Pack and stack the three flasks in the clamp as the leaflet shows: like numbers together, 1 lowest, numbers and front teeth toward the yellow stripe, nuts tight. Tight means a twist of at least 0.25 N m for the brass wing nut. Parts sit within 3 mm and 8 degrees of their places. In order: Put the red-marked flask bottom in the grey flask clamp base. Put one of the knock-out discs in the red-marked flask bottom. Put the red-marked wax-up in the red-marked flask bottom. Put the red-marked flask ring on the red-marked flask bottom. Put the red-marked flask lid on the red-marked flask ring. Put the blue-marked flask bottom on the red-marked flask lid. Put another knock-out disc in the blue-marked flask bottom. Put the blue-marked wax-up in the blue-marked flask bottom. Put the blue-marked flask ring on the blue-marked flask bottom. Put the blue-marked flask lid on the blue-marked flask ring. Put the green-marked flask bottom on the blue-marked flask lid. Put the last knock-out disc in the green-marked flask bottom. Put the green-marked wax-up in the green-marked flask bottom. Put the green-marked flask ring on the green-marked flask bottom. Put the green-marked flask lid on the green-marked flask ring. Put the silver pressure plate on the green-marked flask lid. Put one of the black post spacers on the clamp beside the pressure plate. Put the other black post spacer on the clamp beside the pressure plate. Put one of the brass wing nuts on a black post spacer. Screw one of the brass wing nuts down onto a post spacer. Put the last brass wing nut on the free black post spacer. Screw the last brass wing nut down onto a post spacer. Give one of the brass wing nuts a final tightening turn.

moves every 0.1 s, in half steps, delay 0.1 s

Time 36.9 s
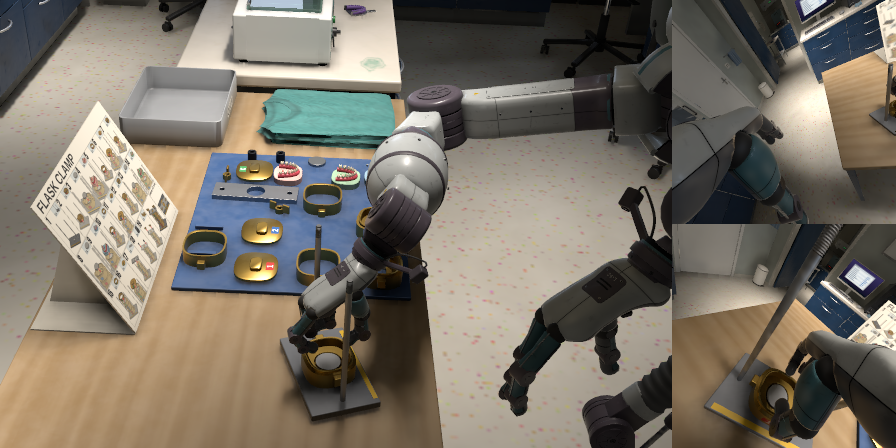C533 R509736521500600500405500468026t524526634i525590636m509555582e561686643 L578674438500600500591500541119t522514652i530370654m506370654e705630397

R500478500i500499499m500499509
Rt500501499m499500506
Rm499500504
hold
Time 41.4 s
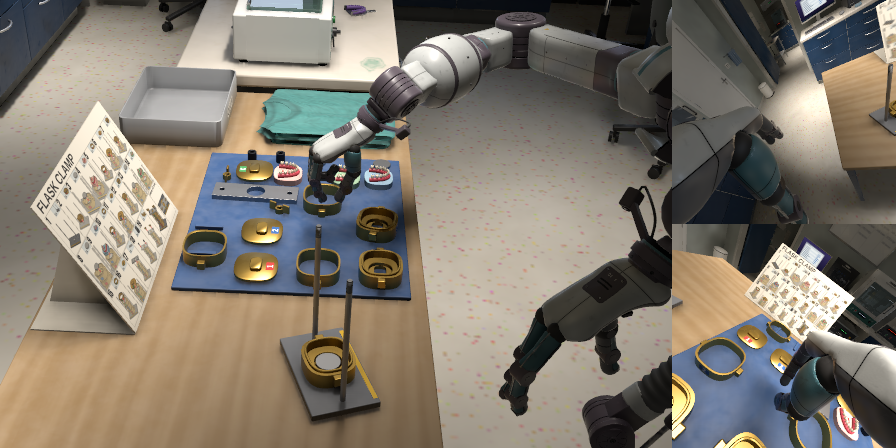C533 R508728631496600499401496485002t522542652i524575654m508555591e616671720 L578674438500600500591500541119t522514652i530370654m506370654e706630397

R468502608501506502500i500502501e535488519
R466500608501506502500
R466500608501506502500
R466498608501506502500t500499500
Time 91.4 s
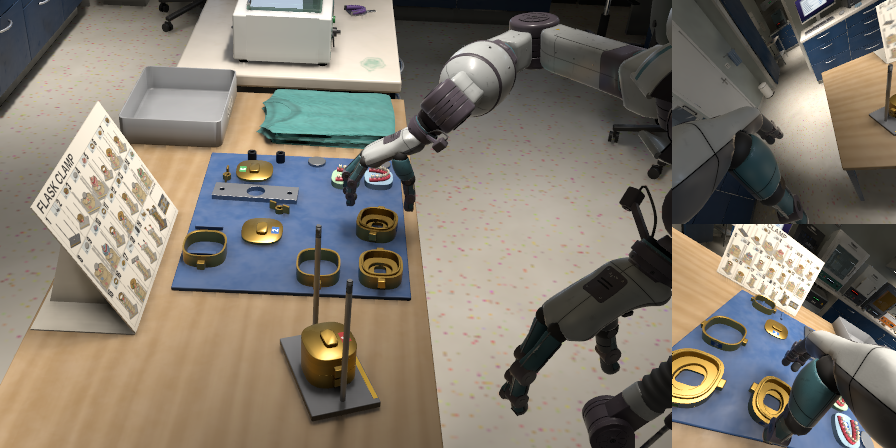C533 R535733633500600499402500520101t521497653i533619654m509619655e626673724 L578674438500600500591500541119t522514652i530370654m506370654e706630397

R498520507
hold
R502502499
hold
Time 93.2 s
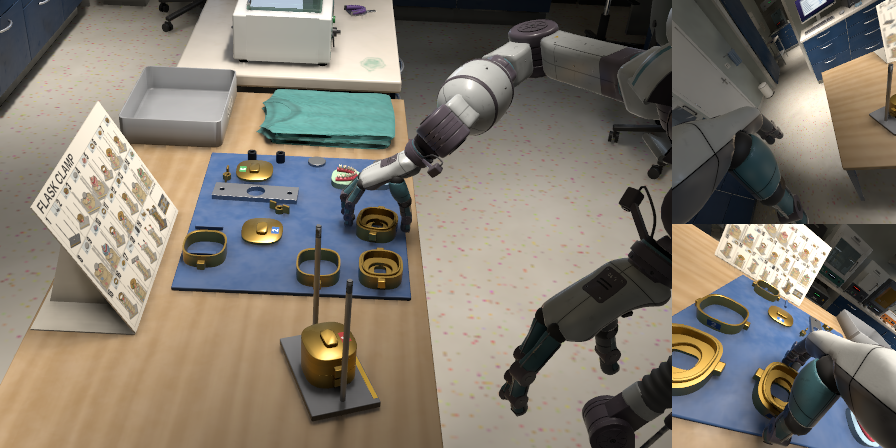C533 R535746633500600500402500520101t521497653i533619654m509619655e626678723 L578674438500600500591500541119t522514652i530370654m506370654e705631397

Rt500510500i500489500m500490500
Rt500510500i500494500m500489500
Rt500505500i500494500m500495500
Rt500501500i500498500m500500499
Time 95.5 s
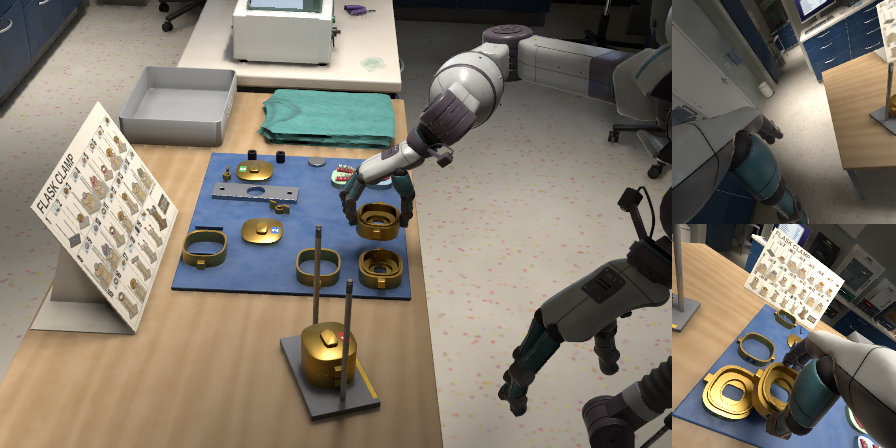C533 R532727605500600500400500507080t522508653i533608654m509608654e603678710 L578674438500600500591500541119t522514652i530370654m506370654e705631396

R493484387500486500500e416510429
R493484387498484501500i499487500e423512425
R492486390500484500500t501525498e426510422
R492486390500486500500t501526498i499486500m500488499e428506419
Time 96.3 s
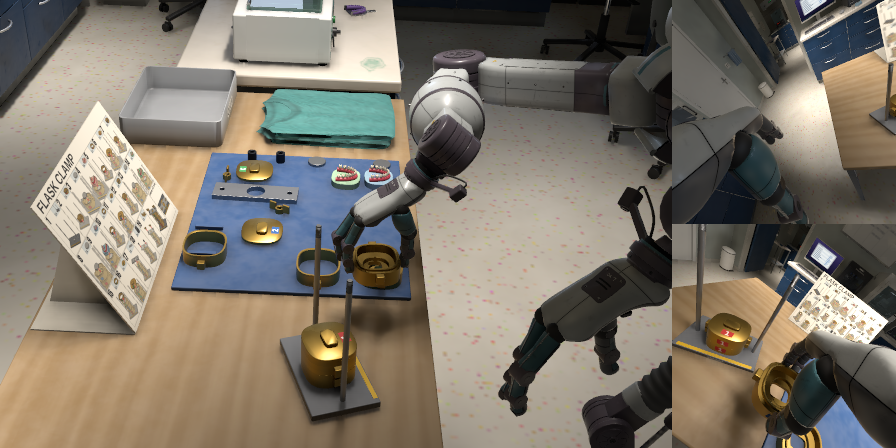C533 R529722559501600501401501487080t522508653i534608655m509608655e574681677 L578674438500600500591500541119t522514652i530370654m506370654e705631396

R491486392498486501500e452500410
R488488397498486501500e458496415
R480488406499486502500e464492421
R469486417499488502500e471490429
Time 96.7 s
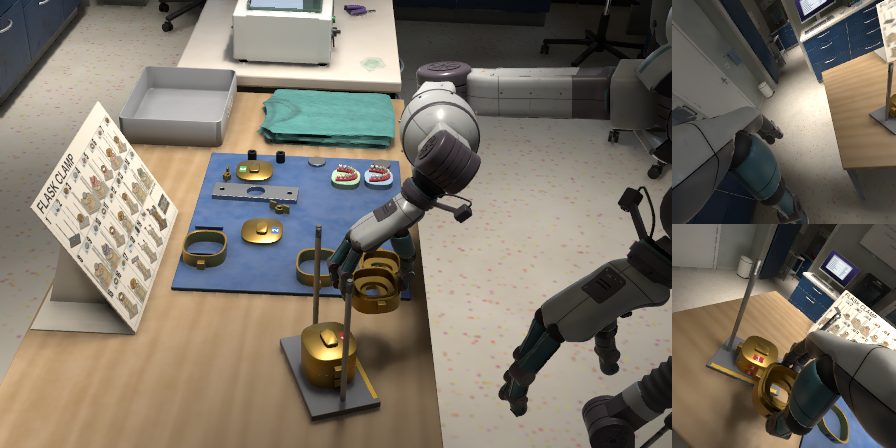C533 R527721538501600501403501477080t522508653i534608655m509608655e564680658 L578674438500600500591500541119t522514652i530370654m506370654e705631396

R456484430498490501500e476488440
R443486442498490501500
R436492454498490501500
R437502465498492501500
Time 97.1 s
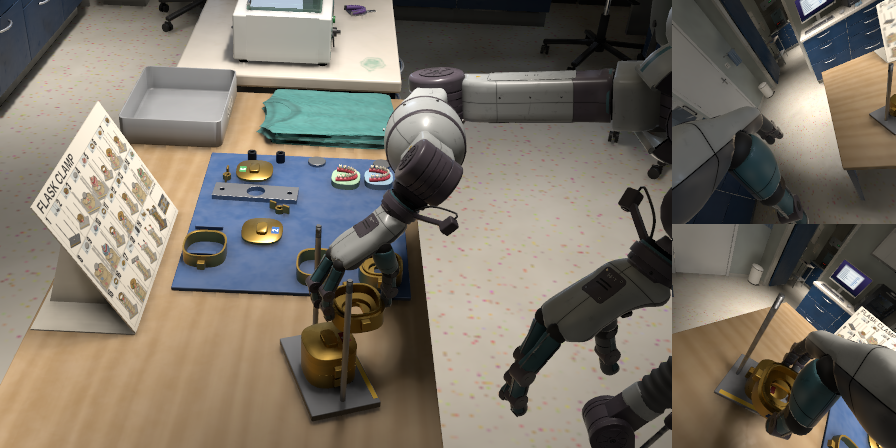C533 R518719526501600501404501471080t522508653i534608655m509608655e561679649 L578674438500600500591500541119t522514652i530370654m506370654e705631396

R451514475499494502500
R471524488
R487522498
R496512501
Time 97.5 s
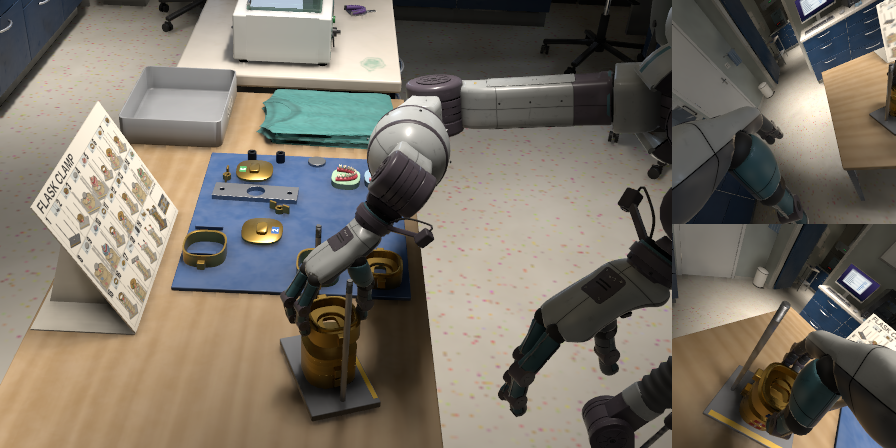C533 R509723521500600501406501467080t522508653i534608655m509608655e559681642 L578674438500600500591500541119t522514652i530370654m506370654e705631397

R499500502
hold
hold
hold
hold
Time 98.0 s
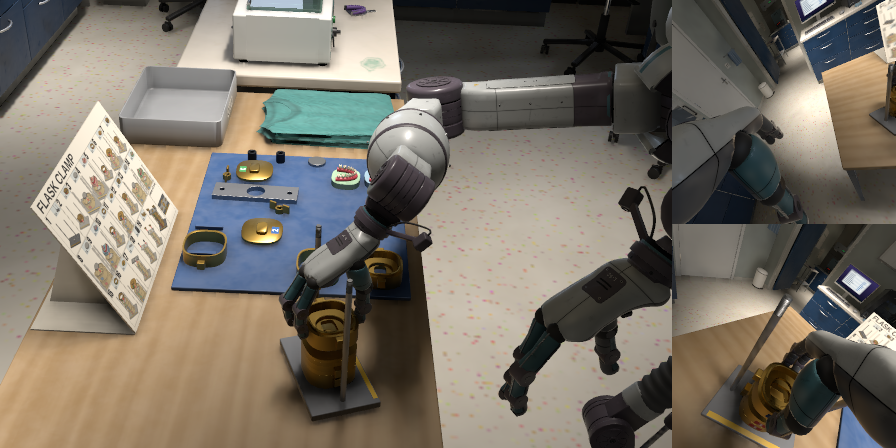C533 R509723521500600500405500467080t522508653i534608655m509608655e560681643 L578674438500600500591500541119t522514652i530370654m506370654e705631397

hold
R502498499
R502502499502500499500e499496498
R502506499e499496498
R500508500e499498498
R500508500e500502500
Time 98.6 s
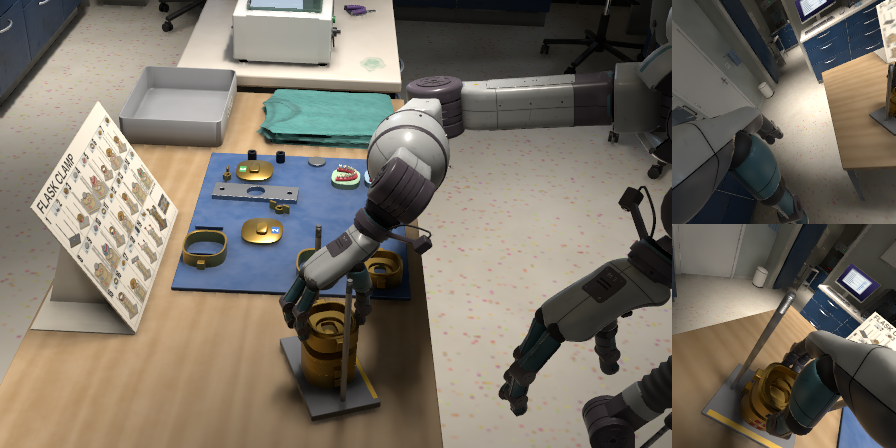C533 R509725521500600501405500467080t522508653i534608655m509608655e560681642 L578674438500600500591500541119t522514652i530370654m506370654e705630397

R500506500
R500506500
R500508500
R500508500
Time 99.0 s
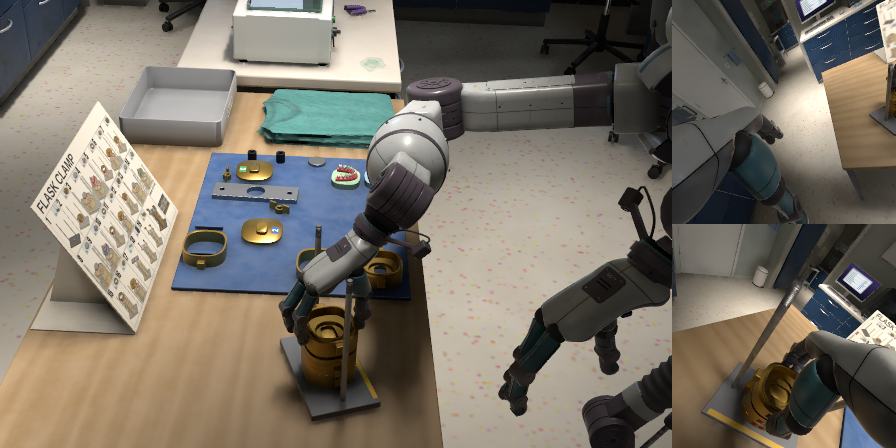C533 R509727521500600501405500467080t522508653i534608655m509608655e560682642 L578674438500600500591500541119t522514652i530370654m506370654e705630397

R502506499
R502504499
hold
hold
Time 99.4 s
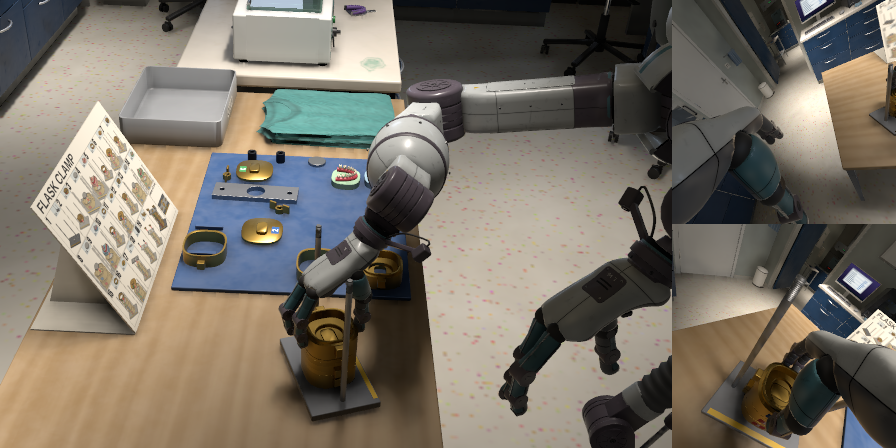C533 R509728521500600501405500467080t522508653i534608655m509608655e560683642 L578674438500600500591500541119t522514652i530370654m506370654e705630397

R500496500500500500500
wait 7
R500500500t501518499i499490500m500492499
Rt500505500i500497500m500498500
Rt500499500i500501500m500501500
hold
Ri500501500m500501500
Rt500499500i500501500m500501500
Rt500497500i500503500m500503500
Rt500493500i500508500m500507500
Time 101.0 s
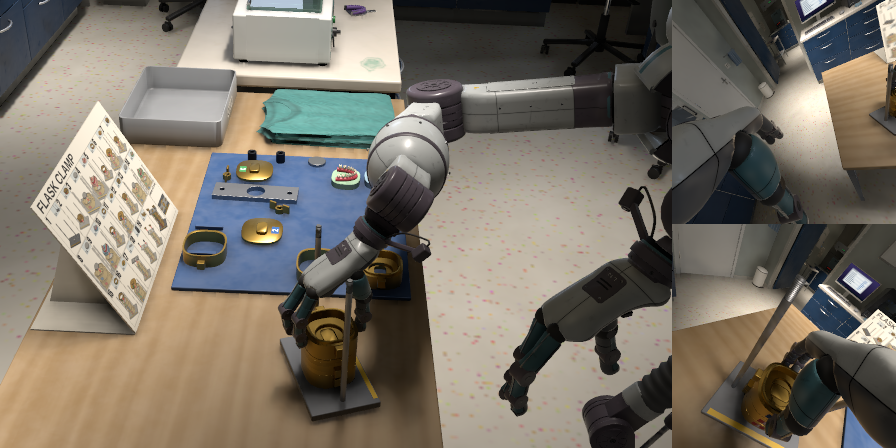C533 R509728521500600501405500467085t521505653i534610655m509610655e560683642 L578674438500600500591500541119t522514652i530370654m506370654e705630397

Rt500495500i500506500m500506500
Ri500503500
R500496500
R502484499
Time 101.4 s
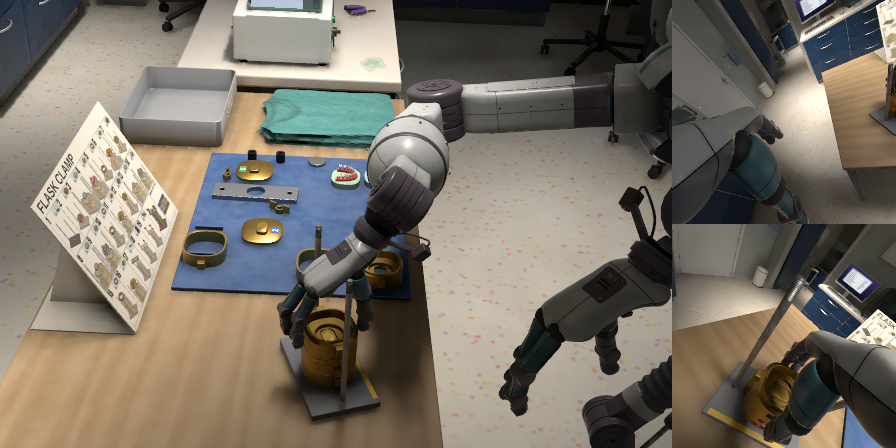C533 R509728521500600501405500467097t521499653i534616655m509616655e560683642 L578674438500600500591500541119t522514652i530370654m506370654e705630397

R502468499
R501456502
R501454502498500499500
R500470500
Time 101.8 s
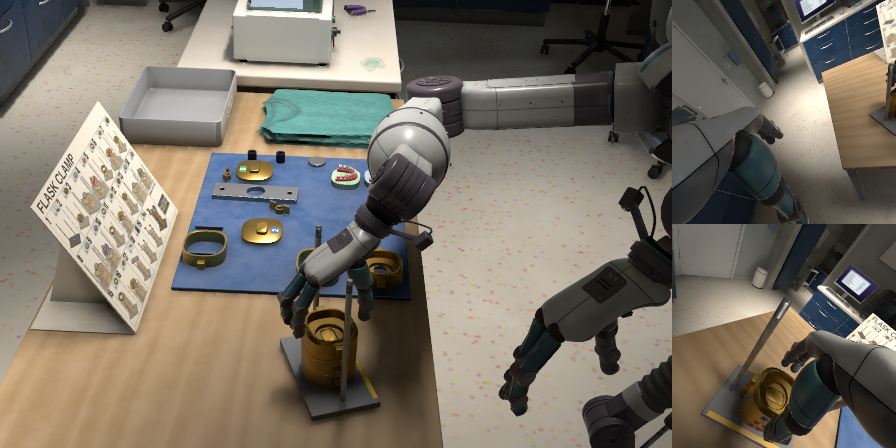C533 R509721521500600501405500467097t521499653i534616655m509616655e560681642 L578674438500600500591500541119t522514652i530370654m506370654e705630397

hold
hold
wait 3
Rt500499500i498503500m499491498
Rt500494500i494507500m498471489
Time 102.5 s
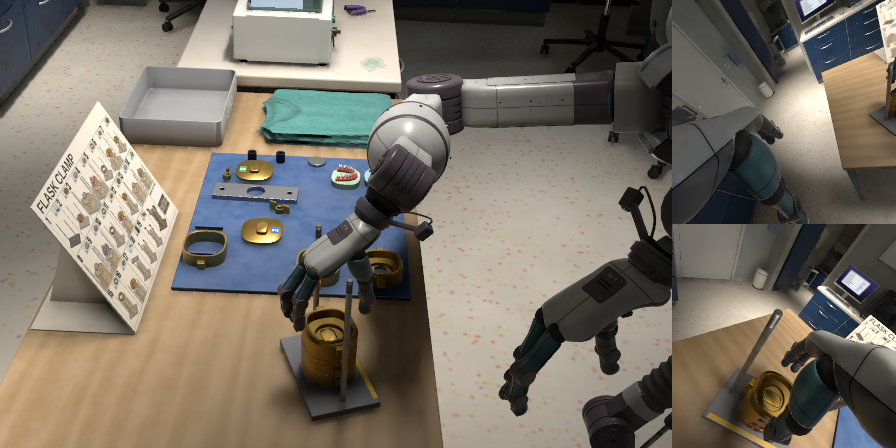C533 R509719521500600500405500467097t521499653i534616655m509616655e559679642 L578674438500600500591500541119t522514652i530370654m506370654e705630397

Rt500490499i492510499m498446465
Rt500489499i492509499m500449448
Ri493506498m500469456
Ri497503499m500490473
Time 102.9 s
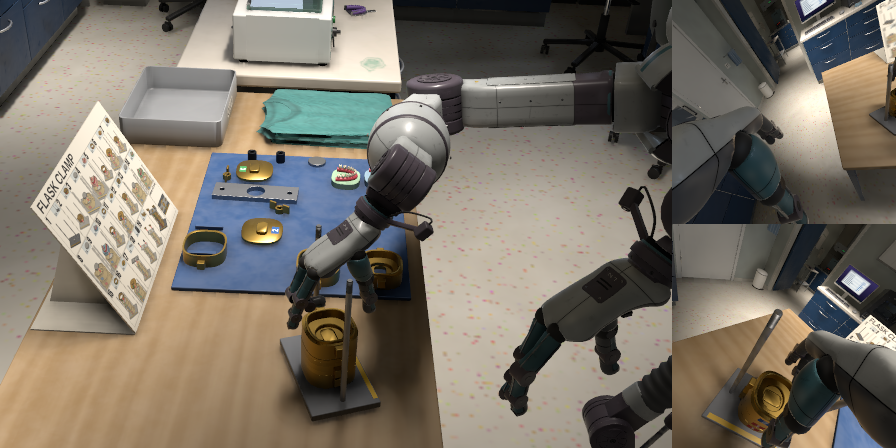C533 R509719521500600500405500467085t521488652i525627654m507559612e559679642 L578674438500600500591500541119t522514652i530370654m506370654e705630397

Rt500499500i497501500m501497491
Ri499501500m501499494
hold
R505498503t500502501i500498501
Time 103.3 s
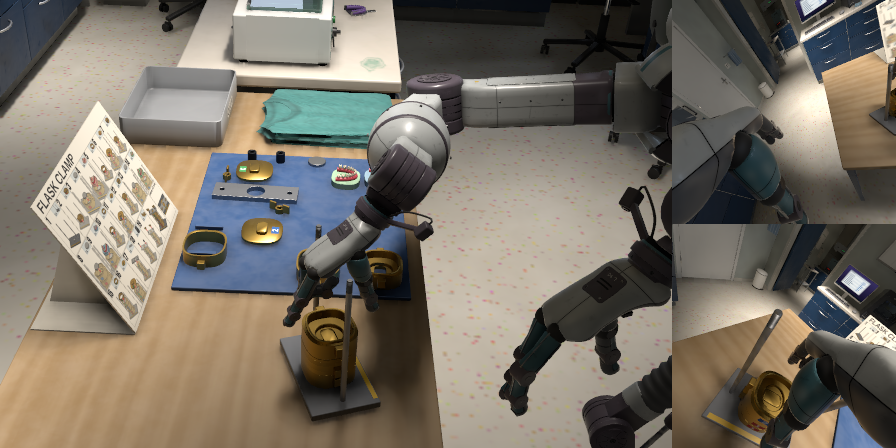C533 R509719521500600500405500467085t521486652i522629653m508554595e559679642 L578674438500600500591500541119t522514652i530370654m506370654e705630397

R520488513t500505502i500495502m500500499e502490514
R538480524t500508501i500492502e505486530
R556480540t500510501i500490501e511490545
R566486553502498499500t500512500i500490500e517498557
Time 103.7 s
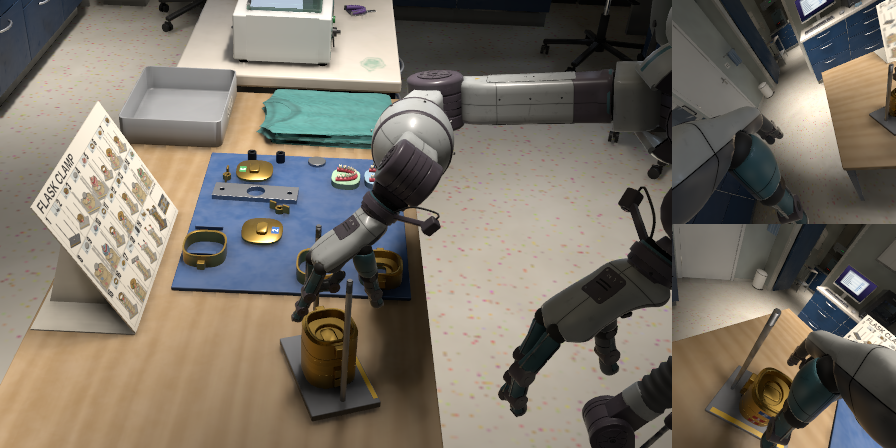C533 R514716524500600500405500467077t521491653i522623655m509554593e560678648 L578674438500600500591500541119t522514652i530370654m506370654e705631397

R564488568i500490499e523498570
R558494576i500490500e528498579
R546496582t500502498i500489499e533498582
R531496589t500505500i500489494e538494587
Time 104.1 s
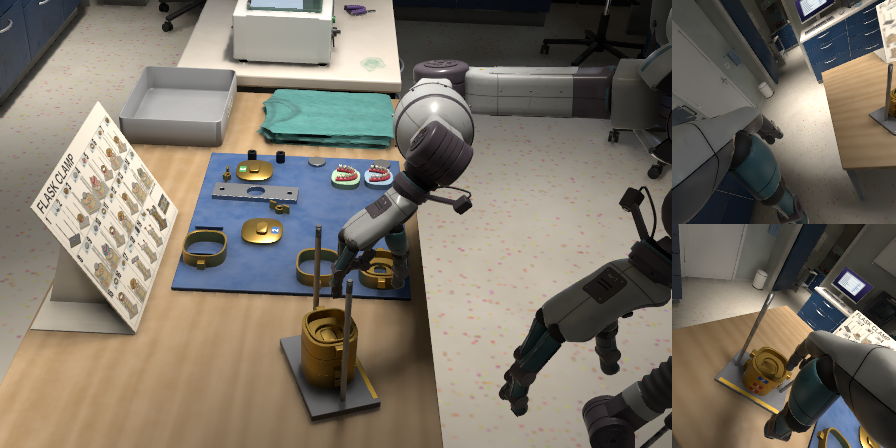C533 R527714538499600500406499467059t521502653i522610654m508554593e566677664 L578674438500600500591500541119t522514652i530370654m506370654e706631397

R517498599t500508500i501489488e548498592
R507498608t500509499i502490484e557496600
R499498615t500510492i501497492e564490602
R494502619t502511485i502497492e570490600
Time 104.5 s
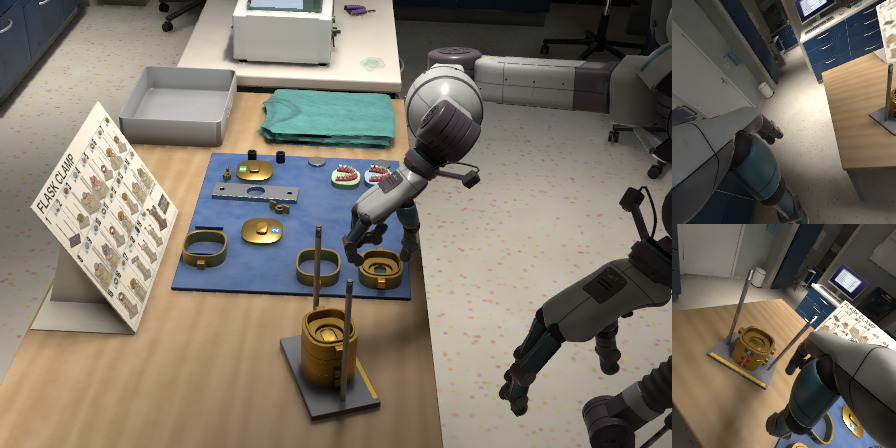C533 R530713556500600500406500467045t522510653i523596643m508554593e574677678 L578674438500600500591500541119t522514652i530370654m506370654e706630397

R489500618t503511482e574490595
R485502617t501512495i501492494m500500498e579492589
R483502616t499498503i500499499m500500499e582492584
R481506616500502500500t500500496e581488576
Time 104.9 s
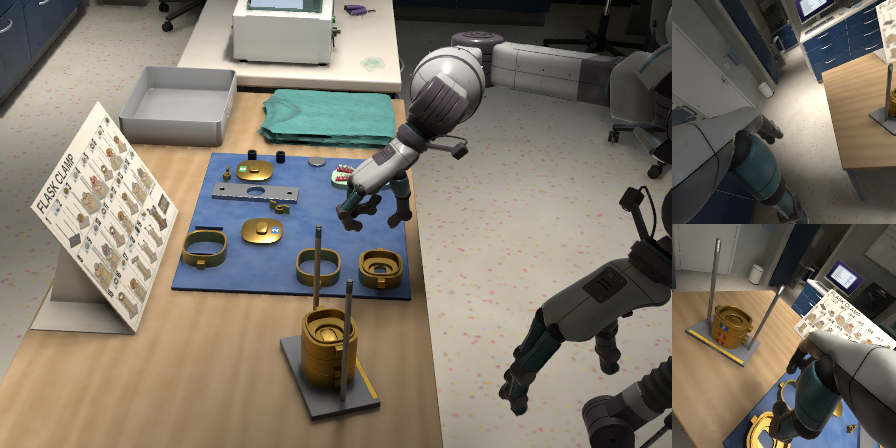C533 R528714583500600500406500467026t524525639i525590634m508554592e593675702 L578674438500600500591500541119t522514652i530370654m506370654e706630397

R479506617t501498494m500500501e581486570
R477506618e579486562
R478508615t500500497i500501500e577486556
R478510615
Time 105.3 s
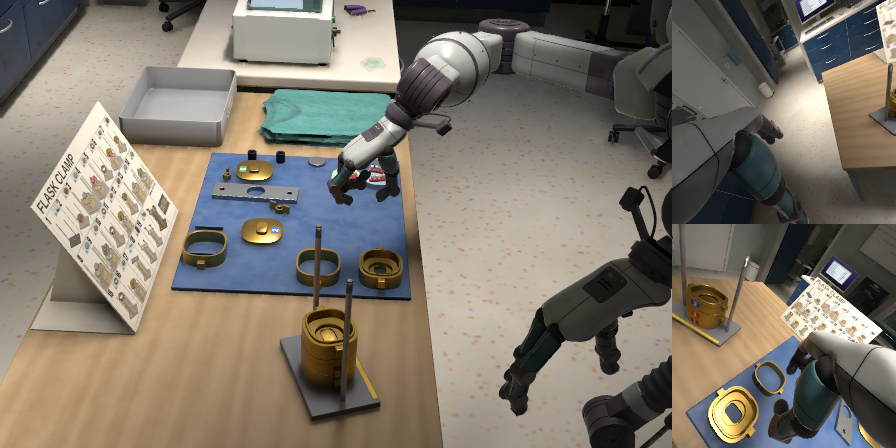C533 R523715607500600500405500467029t525524634i525592635m508554593e609672715 L578674438500600500591500541119t522514652i530370654m506370654e706631397

R476506616
R477510618
R476510616
R478512615e559484528
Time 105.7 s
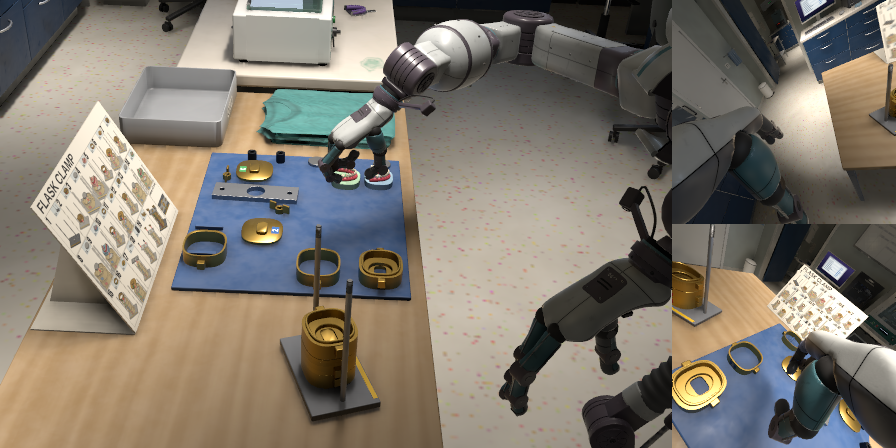C533 R518717630500600500406500467029t524524633i525592635m508554593e623670723 L578674438500600500591500541119t522514652i530370654m506370654e706631397

R476512614e553484524
R476514614e548484521
R476516614
R476518614
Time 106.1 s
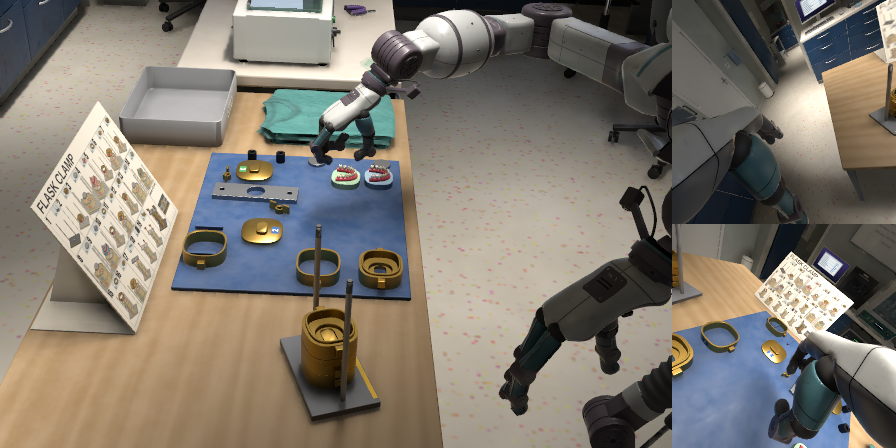C533 R513720654500600500405500467029t524524633i525592635m508554593e633667728 L578674438500600500591500541119t522514652i530370654m506370654e705631397

R476516614
R475520612
R475524612
R475526612
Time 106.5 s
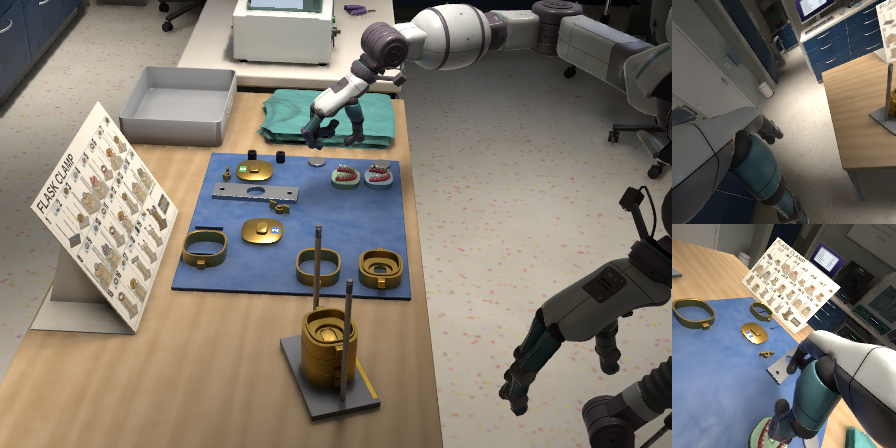C533 R509723674501600500405500467029t524524633i525592635m508554593e637667729 L578674438500600500591500541119t522514652i530370654m506370654e706631397

R475532612
R475540606e498504499
R478552594e491504497
R483560576
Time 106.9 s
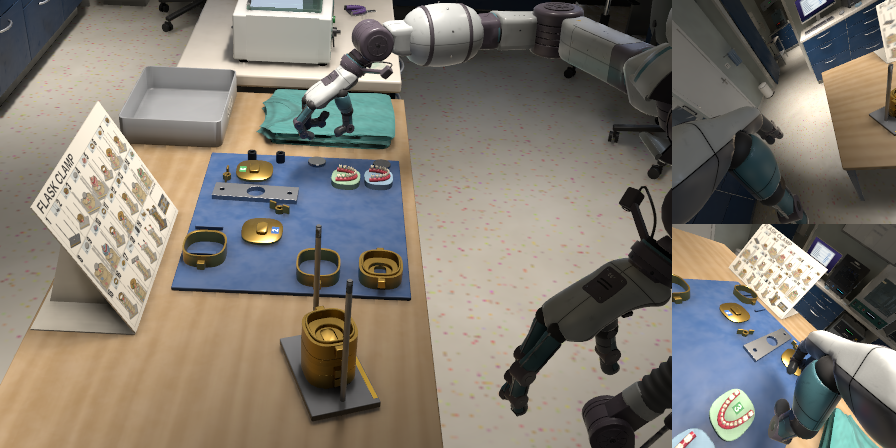C533 R503731699501600500405500467029t524524633i525592635m508554593e637668729 L578674438500600500591500541119t522514652i530370654m506370654e706631397

R489554547
R496542520
R499520504
hold
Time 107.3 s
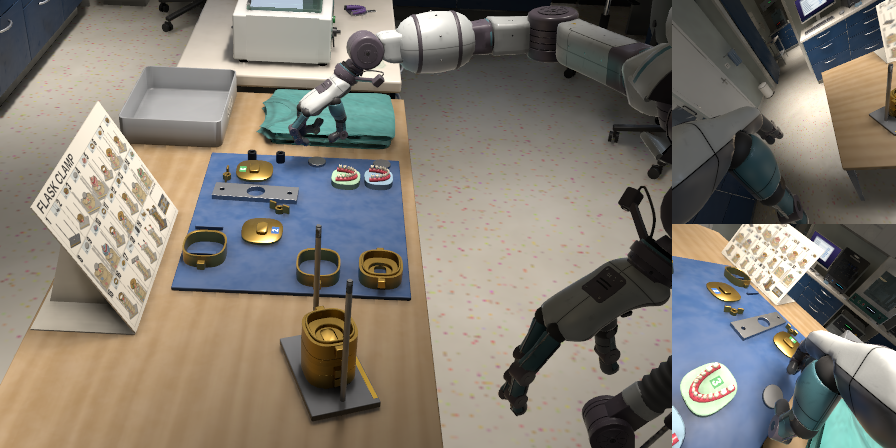C533 R501740708501600500405500467029t524524633i525592635m508554593e636670728 L578674438500600500591500541119t522514652i530370654m506370654e705630397

hold
R500500500
hold
hold
hold
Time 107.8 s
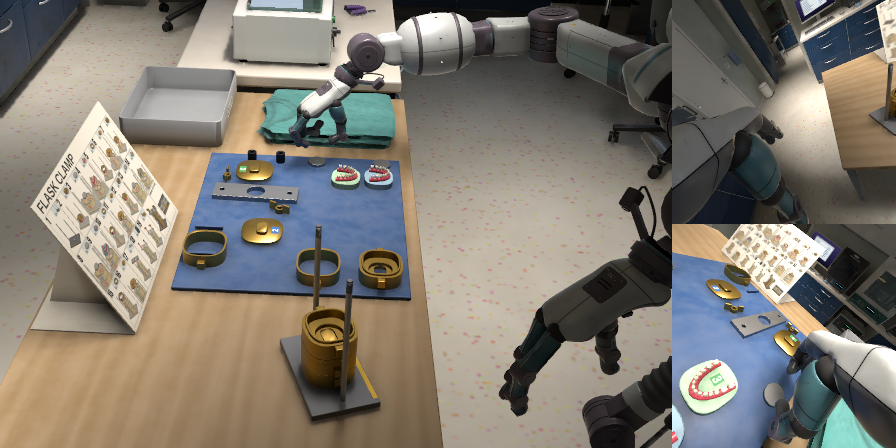C533 R501741708500600500405500468029t524524633i525592635m508554593e636671728 L578674438500600500591500541119t522514652i530370654m506370654e705630397

R499514496
R498530494
R498544494
R498544499
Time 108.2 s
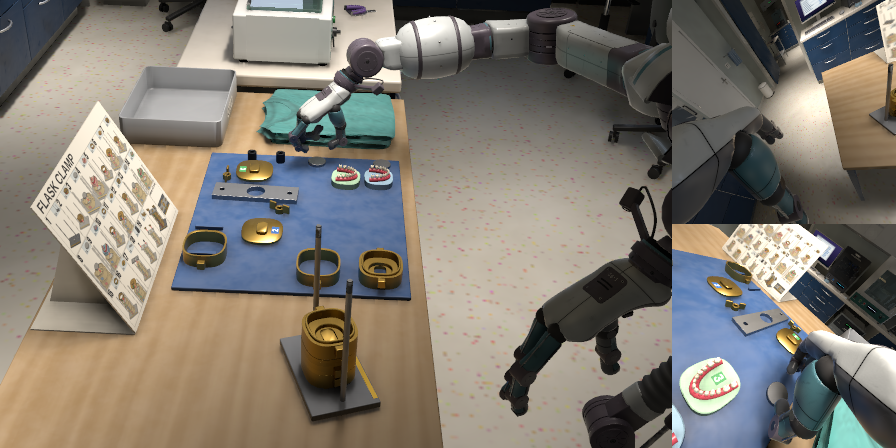C533 R500746707500600500405500468029t524524633i525592635m508554593e635672728 L578674438500600500591500541119t522514652i530370654m506370654e705630397

R498540501
R500530500
R500516500
hold
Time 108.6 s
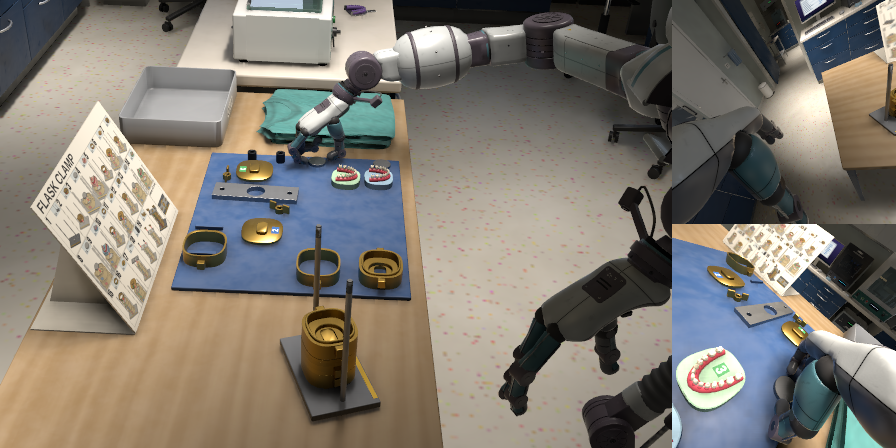C533 R500752707500600500405500468029t524524633i525592635m508554593e634674727 L578674438500600500591500541119t522514652i530370654m506370654e705631397

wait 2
R500502500
hold
R502502499
R500502500
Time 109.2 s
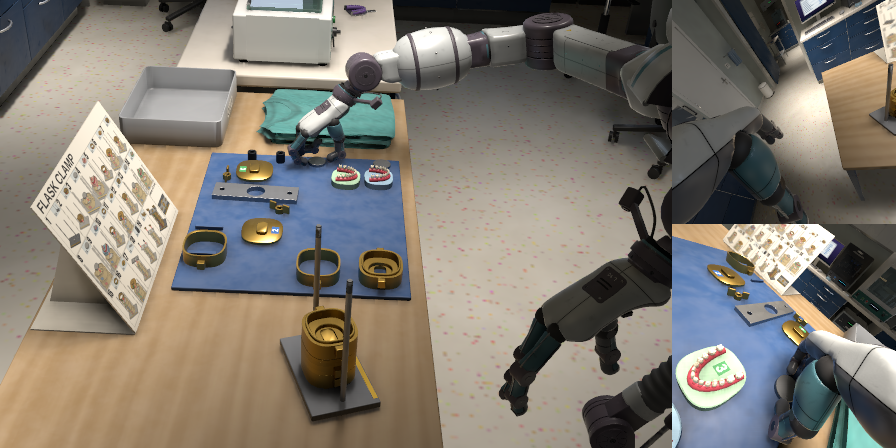C533 R500753707500600500405500468029t524524633i525592635m508554593e634674727 L578674438500600500591500541119t522514652i530370654m506370654e705630397

R500504500
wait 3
R500500500t500503500i500497500
Rt500507500i501494500
R500498500t500510500i501490500
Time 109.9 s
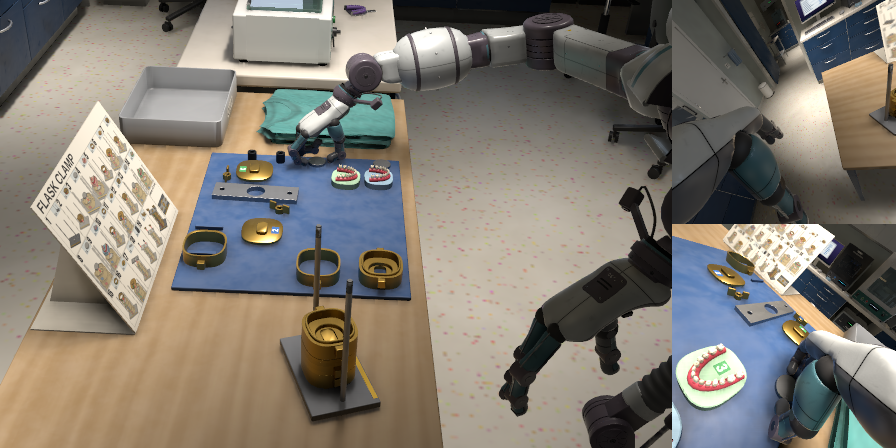C533 R500753707500600500405500468027t524525633i525591635m508554593e634675727 L578674438500600500591500541119t522514652i530370654m506370654e705630397

Rt500511500i501489501
Rt500501500i500499500
Rt501501498i501498498m500500498
Rt501502497i501498497m500499496
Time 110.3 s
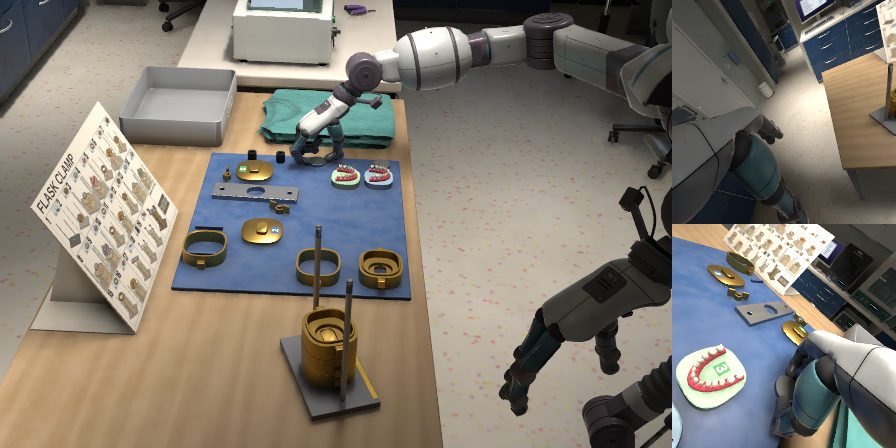C533 R500752707500600500405500468021t524529635i525586637m508554593e634674727 L578674438500600500591500541119t522514652i530370654m506370654e705630397

Rt501504499i501495499
R500500500m500500496
R500498500t500504499
Rm500501497
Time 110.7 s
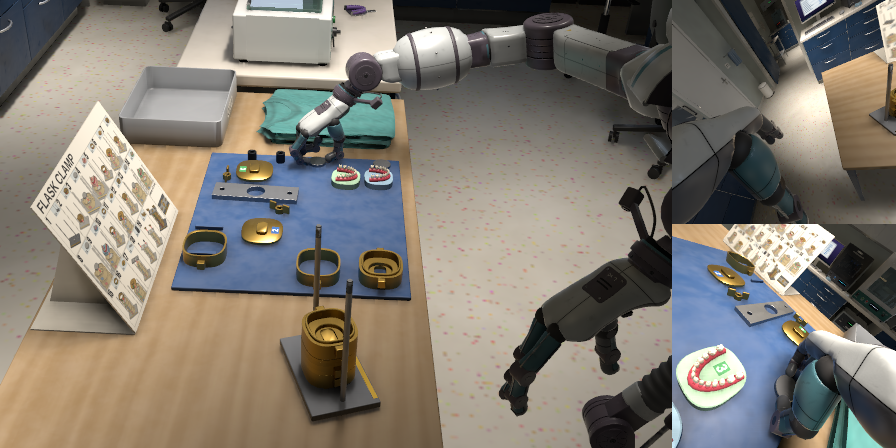C533 R500752707500600500405500468020t524529633i526586635m509554589e634674727 L578674438500600500591500541119t522514652i530370654m506370654e705630397

R500498500
hold
R500498500t500505498i500495498m500500498
R500498500t501507498i501493498
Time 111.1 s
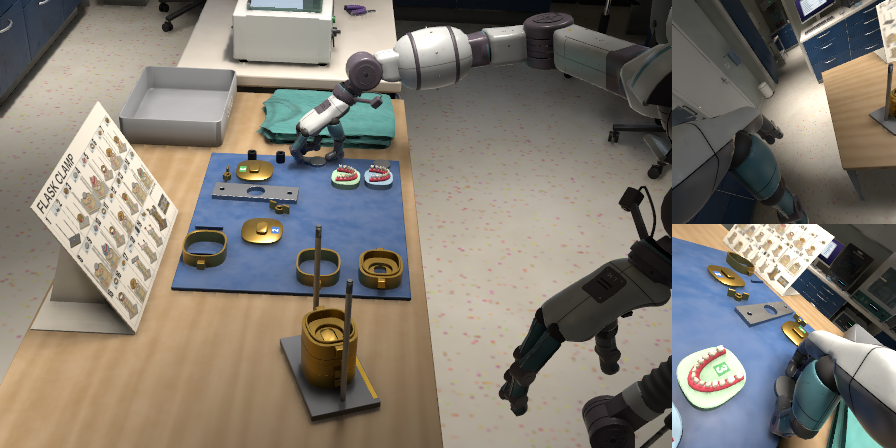C533 R500752707500600500405500468020t524529633i526586636m509555586e634674727 L578674438500600500591500541119t522514652i530370654m506370654e705630397

hold
Rt500508498i501492497m500500498
hold
R500496500t500509497i501491496m500501497
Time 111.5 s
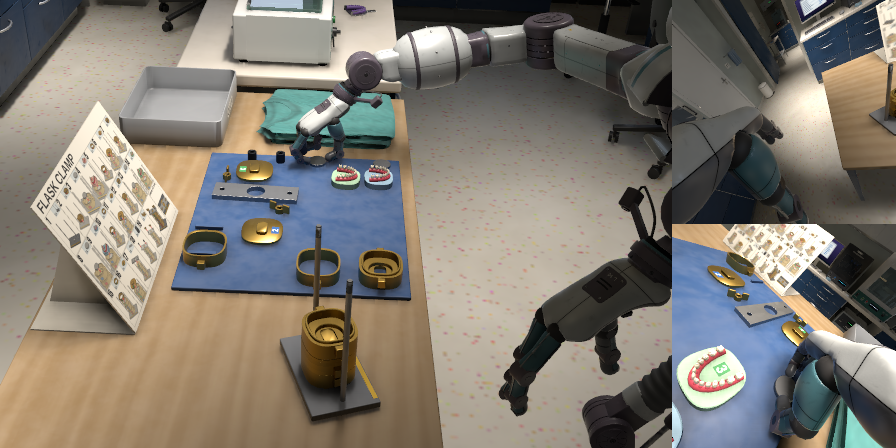C533 R500752707500600500405500468020t524529634i525586636m509555584e634674727 L578674438500600500591500541119t522514652i530370654m506370654e705630397

R501482496
R501462489t501511496i502490496m500501498
R505442467
R510430443i502489496m500500498
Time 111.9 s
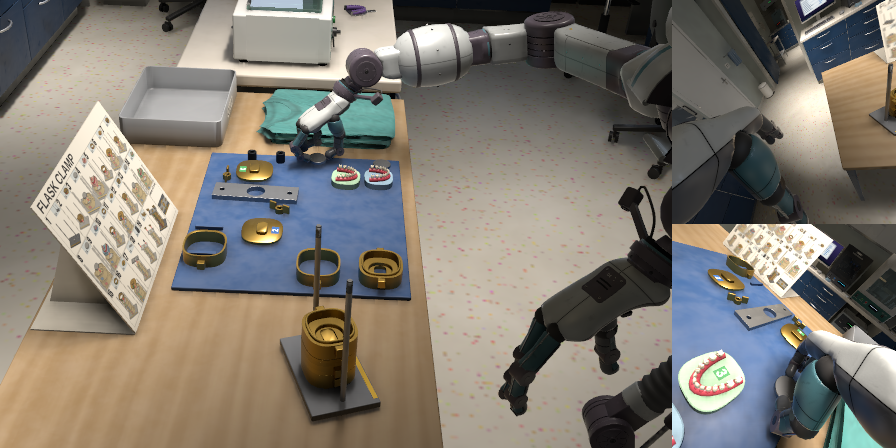C533 R500748706500600500405500467021t524529634i525586635m509556581e635673728 L578674438500600500591500541119t522514652i530370654m506370654e705631397

R513434417
R514446402
R514462393
R513470392e489492497
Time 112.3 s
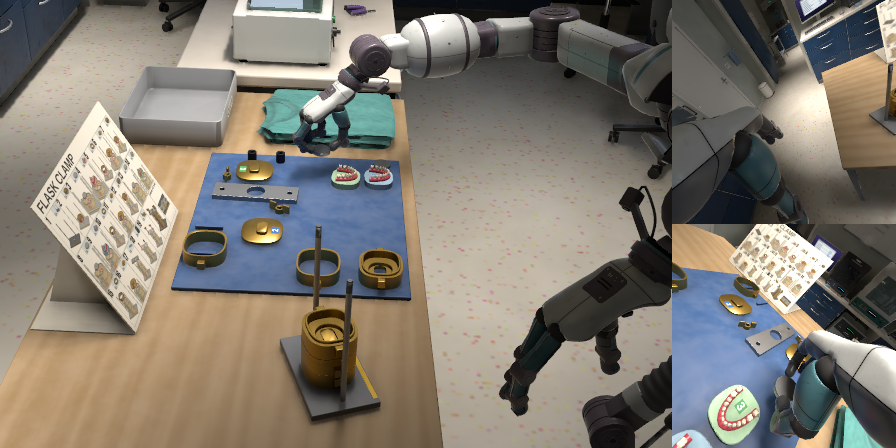C533 R503736691500600500405500468021t524529634i526586636m509556579e636670729 L578674438500600500591500541119t522514652i530370654m506370654e705631397

R515478389
R514480387
R516486387
R517488389
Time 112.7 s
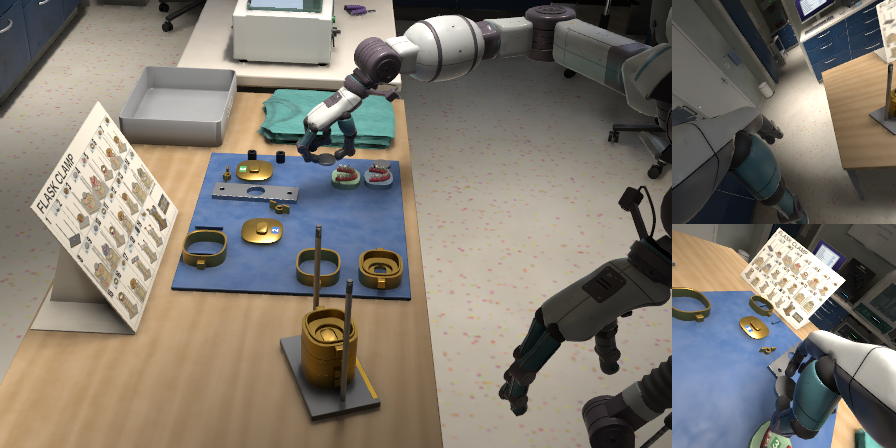C533 R506731668500600500405500468021t524529634i526586636m509556579e633670727 L578674438500600500591500541119t522514652i530370654m506370654e705631397

R516490387e462506484
R514490387
R516490387
R516490387
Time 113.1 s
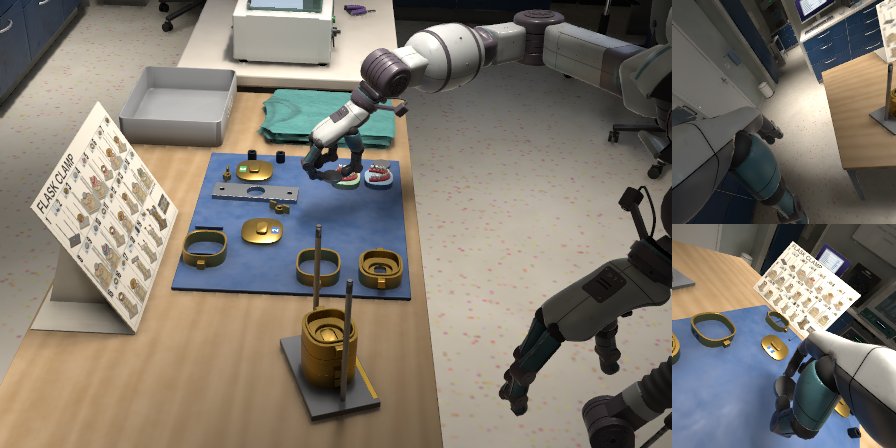C533 R510728645500600500405500468021t524529634i526586636m509556579e625672724 L578674438500600500591500541119t522514652i530370654m506370654e705631397

R517490389
R517490389e442508467
R516488387500498500500
R516486387
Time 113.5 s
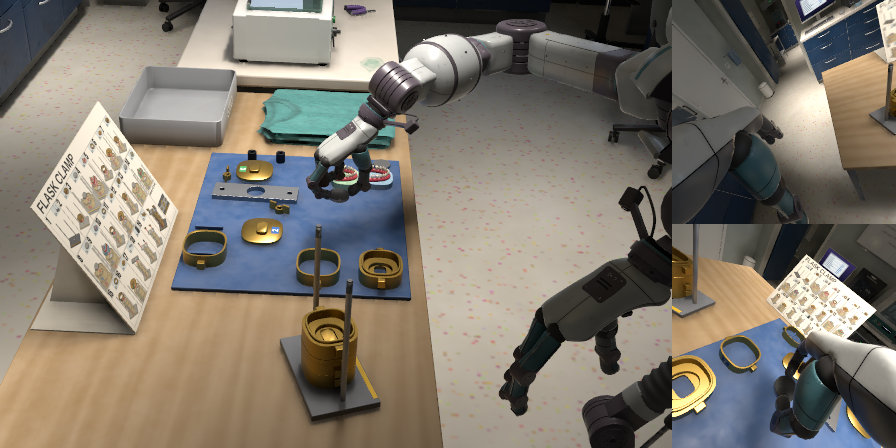C533 R514726620500600500405500468021t524529634i526586636m509556579e611675716 L578674438500600500591500541119t522514652i530370654m506370654e705630396

R516488385
R514488385e429514444
R512488386e428512440
R514488387e429510436
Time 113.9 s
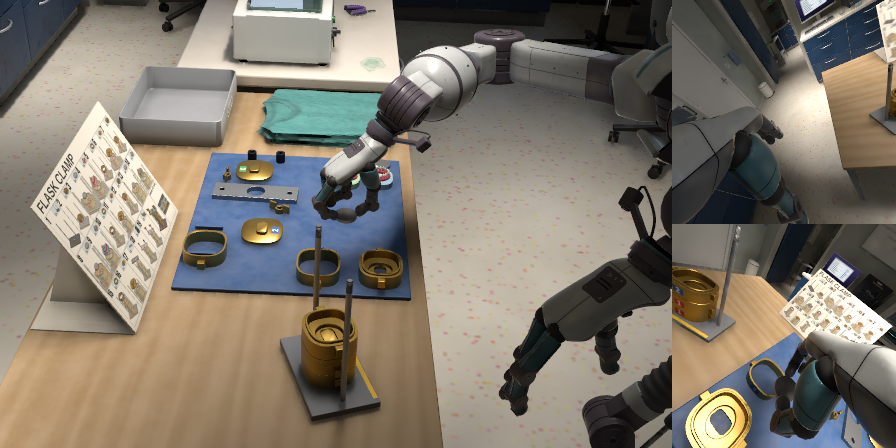C533 R517723596500600500406500467021t524529634i526586636m509556579e596679704 L578674438500600500591500541119t522514652i530370654m506370654e705630396

R516490387e428510428
R516488387e429508423
R518490386e432508418
R521492387e435508415
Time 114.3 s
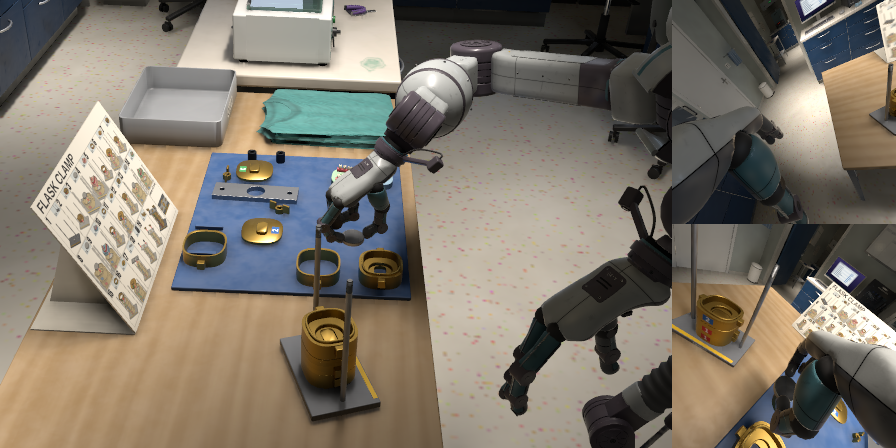C533 R520721573500600500406500467021t524529634i526586636m509556579e582681688 L578674438500600500591500541119t522514652i530370654m506370654e705631396

R521488389e439504414
R520492392e444506410
R514492400e451504412
R505492407e456500417
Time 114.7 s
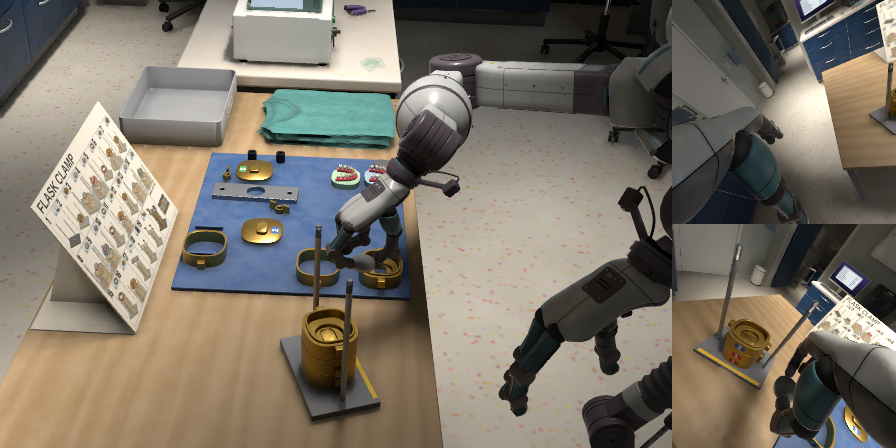C533 R524719551500600500406500467021t524529634i526586636m509556579e570681670 L578674438500600500591500541119t522514652i530370654m506370654e705630396

R494492412e461498418
R481488416e464494421
R464490423e469494424
R452496431e474496428
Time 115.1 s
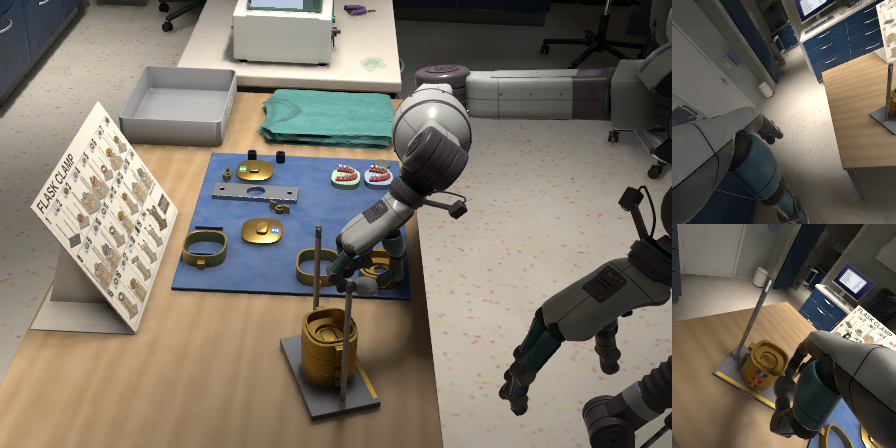C533 R522718533500600500406500467021t524529634i526586636m509556579e563681653 L578674438500600500591500541119t522514652i530370654m506370654e705631397

R441504442e482498439
R439516456498502501500e487502450
R455526476
R476530490
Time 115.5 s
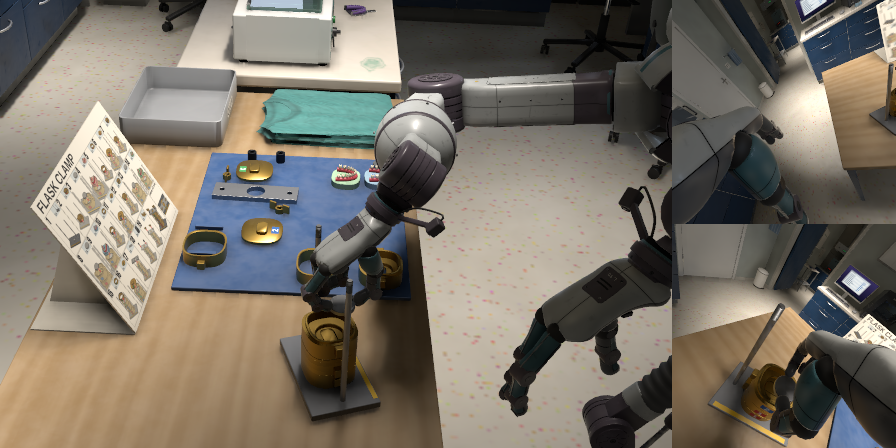C533 R511720522501600501405501468021t524529634i526586636m509556579e560681642 L578674438500600500591500541119t522514652i530370654m506370654e705630396

R491520498
hold
hold
hold
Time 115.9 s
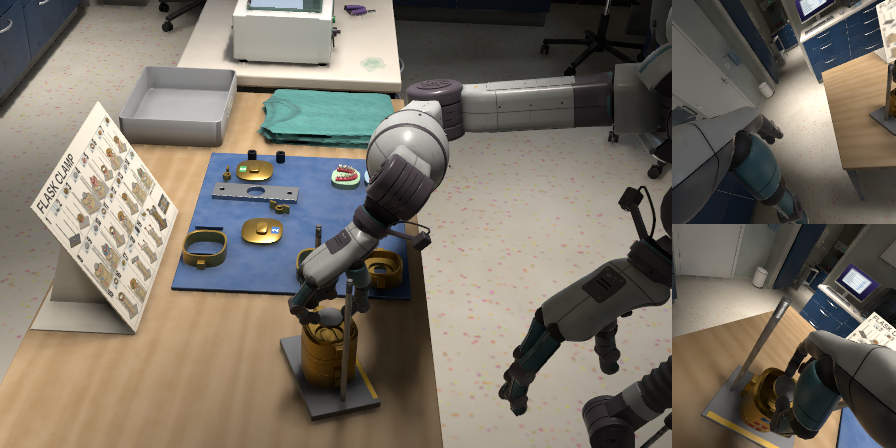C533 R509723521500600500405500468021t524529634i526586636m509556579e560682642 L578674438500600500591500541119t522514652i530370654m506370654e705630397

hold
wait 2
R500502500
R502506499
R502510499
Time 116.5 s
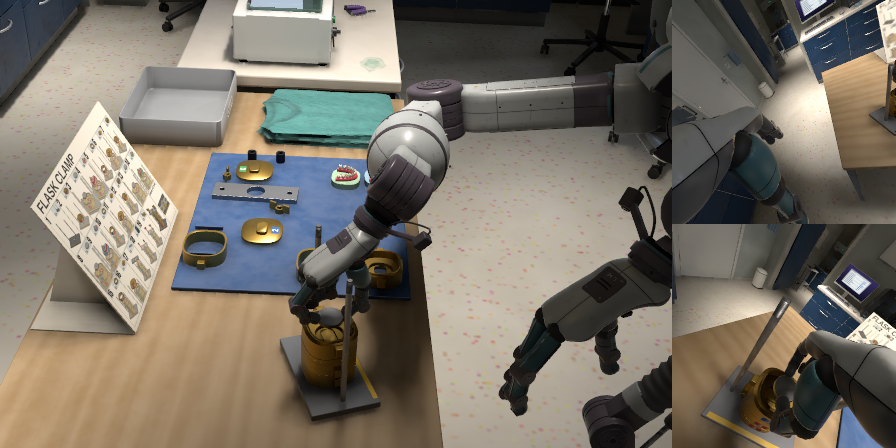C533 R509723521500600500405500468021t524529634i526586636m509556579e560683642 L578674438500600500591500541119t522514652i530370654m506370654e705630397

R500512500
R500512500
R500512500
R500510500
